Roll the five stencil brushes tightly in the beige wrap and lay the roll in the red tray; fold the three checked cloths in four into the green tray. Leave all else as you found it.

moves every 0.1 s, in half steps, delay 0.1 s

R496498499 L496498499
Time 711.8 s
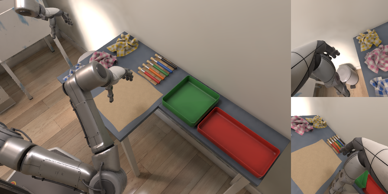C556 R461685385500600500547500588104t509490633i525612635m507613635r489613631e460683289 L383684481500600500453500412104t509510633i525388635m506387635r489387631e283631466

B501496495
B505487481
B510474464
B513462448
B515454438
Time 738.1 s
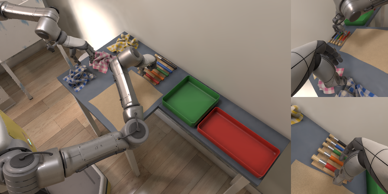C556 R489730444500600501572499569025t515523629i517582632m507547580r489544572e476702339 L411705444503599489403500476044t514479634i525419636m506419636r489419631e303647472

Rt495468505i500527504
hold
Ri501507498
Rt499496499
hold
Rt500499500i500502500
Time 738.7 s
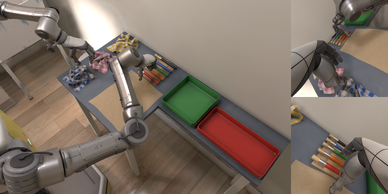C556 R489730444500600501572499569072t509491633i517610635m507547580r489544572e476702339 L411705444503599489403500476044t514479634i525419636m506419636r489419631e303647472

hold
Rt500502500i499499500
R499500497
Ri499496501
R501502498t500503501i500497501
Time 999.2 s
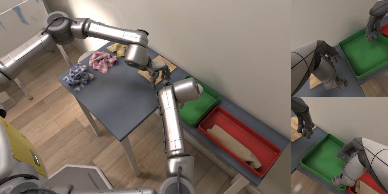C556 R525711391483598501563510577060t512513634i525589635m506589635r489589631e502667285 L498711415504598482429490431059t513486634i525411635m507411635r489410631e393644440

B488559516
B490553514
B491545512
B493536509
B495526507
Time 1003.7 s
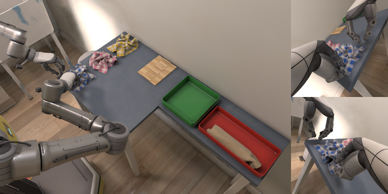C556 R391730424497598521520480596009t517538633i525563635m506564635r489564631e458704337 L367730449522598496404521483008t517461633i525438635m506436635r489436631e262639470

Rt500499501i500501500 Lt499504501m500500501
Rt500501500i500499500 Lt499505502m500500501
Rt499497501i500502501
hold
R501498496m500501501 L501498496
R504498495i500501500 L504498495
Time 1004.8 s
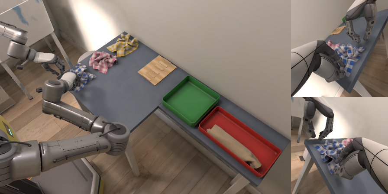C556 R391729424496598521520480596010t516537634i525564635m506564636r489564631e458704336 L367730449522598496404521483010t516463634i525436635m506436635r489436631e262640470

R500506500 L503504499
R502514501 L503514497
R501522503 L505522498
R500526504 L509524499
R502524507 L509524499
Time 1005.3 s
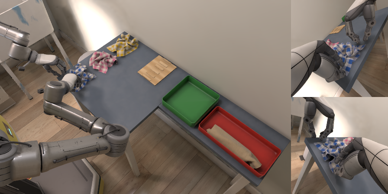C556 R392734425497598521520480596010t516537634i525564635m506564636r489564631e457706335 L368734449522598495404520483010t516463634i525436635m506436635r489436631e264643471

R501520509 L509520499
R501516509e499502502 L511514498
R502510507 L511510498
R502506505 L507508498
R501502503 L504504500
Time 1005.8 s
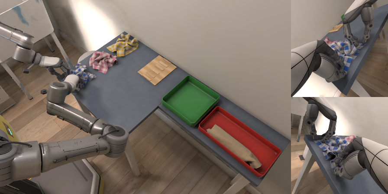C556 R392738427497598521520480596010t516537634i525564635m506564636r489564631e456707336 L371738449521598495404520483010t516463634i525436635m506436635r489436631e267647473

R500500500
hold
hold
hold
R499500497 L499500497
R499502497 L499502497
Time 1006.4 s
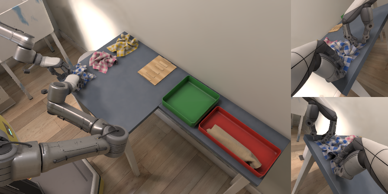C556 R392738428496598521520480596010t516537634i525564635m506564636r489564631e456707336 L371738450522598496404521483010t516462634i525436635m506436635r489436631e267648473

R499504497 L499504497
R501506498 Lt500501500
Lt500502500
R501504498
Rt499497501 Lt499503501
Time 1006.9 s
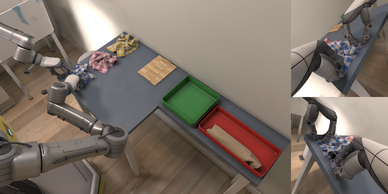C556 R392739428496598522520480596009t517539634i525564635m506564636r489564631e456708335 L371739450522598496404521483009t517461634i525436635m506436635r489436631e267648473

hold
Lt499503501
Rt499496502 Lt499504501
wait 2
R503504499t499493501i500502500m500501500r500502500 Lt499506501i500498500m500498500r500498500
R507504494t499492501 L501502498t499507501
R512504492498500499500i500501500r500501500 L503502499499500502500t499508501i500498500m500498500r500497500
R516502487t498490501i500503500m500503500r500503500 Lt498510501i500497500m500498500r500497500
R519502484497500501500i500501500m500501500r500501500 L501502498499500502500t498510501m500498500
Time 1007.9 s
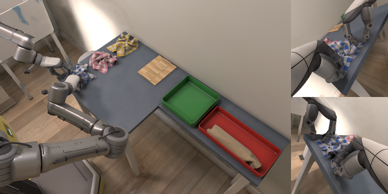C556 R394738426496598521520480596013t516536634i525566635m506566636r489566631e457707334 L371739450521598495403520483014t516464634i525434635m506434635r489433631e268647474

R520504480497500501500t498488500i500504500m500504499r500504500 L500502500499500502500t498512501i500496500m500496500r500497500
R521504478t498491501i500501501m500501500r500501500 L500502500499500504500i500498500m500497500
R522504476496500499500t498488501i500505500m500505500r500505500 Lt498513501i500496500m500496500r500496500
R523504479i500503500m500503500r500503500 L498504499501500503500
R523504479497500501500t498487501i500505500m500505500r500505500 L497504501501500503500t498512501i500496500m500496500r500496500
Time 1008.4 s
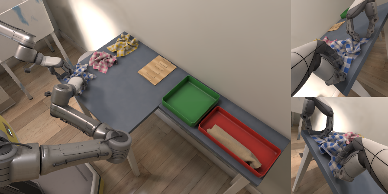C556 R398738422496598519520483596023t515530634i525570636m507570635r489570631e461705328 L371738450519598495403518483025t515471634i525429635m506429635r489429631e269646474

R523504479497500501500t498490501i500502500m500502500r500502500 L497502501499500504500t498512501r500497500
R520504480t498488500i500504500m500504500r500504500 L500502500t498513501i500496500m500496500r500496500
R520506482496500499500i500502500m500502500r500502500 L500504500499500502500t498511501
R516506485t498489500i500504500m500504500r500504500 L500504500501502503500t498511500i500496500m500497500r500497500
R513504488497500501500i500503500m500503500 L500504500m500498500r500498500
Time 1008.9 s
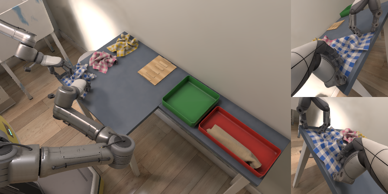C556 R403738417496599516520485597038t514521634i525575636m507575635r489576632e464703323 L371738450516599495402515484039t514479634i525424635m506424635r489423631e271645474

L501504498499500502500t499507500
R504504495t499495501 Lt499502500m500501500r500501500
Rt500499500i500499500m500499500r500499500 Lt501493500i500503500m500502500r500505500
Rt500507499i500496499m500498499r500496500 Lt501486499i500506499m500504499r500506500
Rt501512498i500493498m500497499r500494500 Lt501484498i499507499
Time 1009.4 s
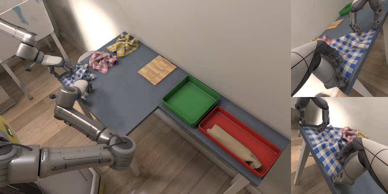C556 R404738417495599515520486597042t513519634i525577636m507577635r489577632e465703322 L371738450514599494402513484039t514479634i525424635m506424635r489425631e271644474

Rt501514498i500493498m500497499 Lt501489498m500504499r500503500
Rt500510499m500497500r500497500 Lt500495499i500503500m500503500r500503500
R501500498496500500500t499494502i500507502m500503501r500506500 L501498498499500502500t499500500r500504500
R500502500487500501500t498490502i500508502 L503500499498500512500t499503501i500500501
R502506501484500503500 L503504497497500518500t499504501r500503500
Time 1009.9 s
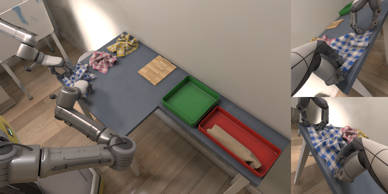C556 R404739417494599511520490597031t515529633i525576635m507576635r489577632e465701323 L371739451511599493402510483021t516467632i524430635m506429635r489432631e273644475

R503506499489500502500t498491501 L503506497m500501500
R501506496t499492501 L501506498t499503501r500502500
Rt498492502 L499504497i501499500
Rt499492502 Lt499504501m500500501
hold
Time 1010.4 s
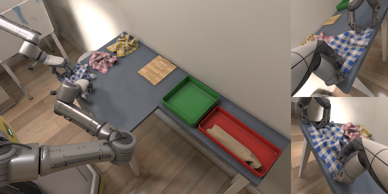C556 R404739417493600506520496598036t514525634i525578635m507577635r489578632e465699326 L371739451506600493401505483022t516467633i525429635m506430634r489434631e276642476

Rt499492501
R501506496
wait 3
Rt499494500
hold
Rt499495500
Rt500498500i500498500m500499500r500498500 Lt499503501i500501500
Rt500501500i500499500r500496500 L499506497t500499500i499503499m500501500
R501508498t500507499i500496499m500498499r500494500 Lt500496500i499504499m500502500
Rt501513498i500494499m500497499 Lt500496500
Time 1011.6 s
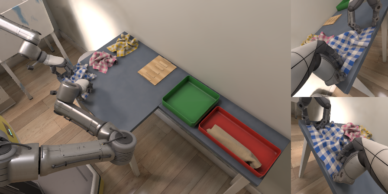C556 R404739416493600505520496598038t514523634i525576635m507577635r489576632e465699326 L372739451506600493401505484021t516468633i525431635m506431635r489434631e276642476

R501506498t501515497i499493498m500496499r500497500 Lt500496500i500503500r500501500
Rt501512498i499494499r500498500 Lt500495499i500503500m500502500r500502500
R501504498t500507499i500496500m500496500r500497500 Lt500496499i500503500m500502500
R501504498t499504499i500497500r500497500 Lt499497500m500502500r500502500
R499506497t499503500i500497500m500496501r500496500 Lt499501501
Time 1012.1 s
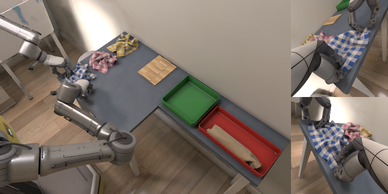C556 R404740417493600506520495598015t517538631i524568634m507571634r489570632e465700325 L372740451506600493401505484009t517461632i524435634m506435634r489436631e276643476

Rt499500501r500496500 Lt499503501m500500501r500502500
Rt499497501i500500501m500499501 Lt499504501m500500501r500502500
R501508496t498495502r500497500 Lt499505501i500499500
Rm500500501 Lt499505502i501499501
Rt499495502i501502501r499500500 L497506497i501498501m500499501r500499500
R501506496t499493502m500501501r500503500 Lt499505502m500497501r500494500
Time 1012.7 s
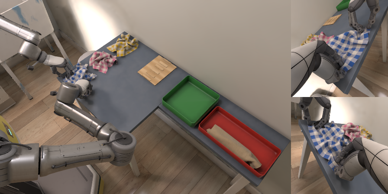C556 R404740417494600506520495598011t517540632i524566635m507568634r489565632e465700325 L372740450506600493401505484010t517461632i525434635m506436634r489439631e276643476

Rt498492502i501503500r500505500 Lt499503501i499500500m500499501r500496500
R501508498t499494502i500501500m500501501r500503500 Lt499499500i499503499m500500501r500502500
Rt499496501i500499500m500502501r500499500 Lt500495498i499505498m500502500
Rt499501500i499495499m500501500r500495500 L498504499t500494498i500505498
Rt500505499i499493498m500499500 Lt500495499i500503499
